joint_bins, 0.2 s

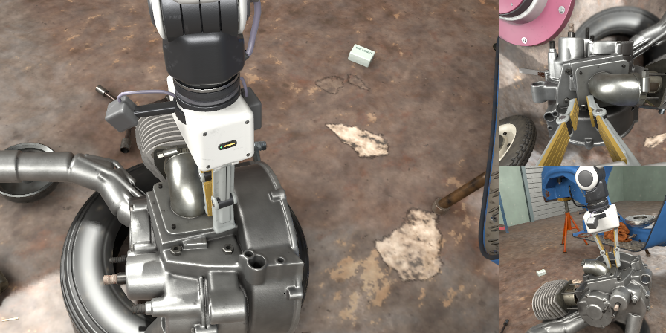R joints 36 102 68 -41 16 74, 359 -309 338, -15 -12 -98, 93 33 -18, 18. Camera 24 -275 871, 60 -11 -79, -4 -99 10

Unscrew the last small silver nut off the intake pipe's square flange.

125 129 127 120 131 182 33
